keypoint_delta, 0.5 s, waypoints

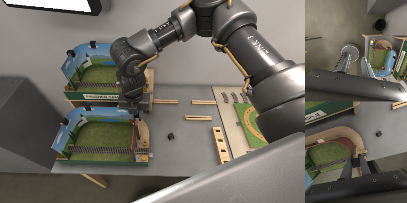R -65 517 329, 1 100 0, 100 -1 -8, 23. L -472 272 51, 0 100 0, 26 0 97, 31. Base. Head -20 52. Camera 769, 0 79 62, 100 0 0

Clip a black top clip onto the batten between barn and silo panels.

R490513492520500498475501503 L499500500502500500502500500 B500500500
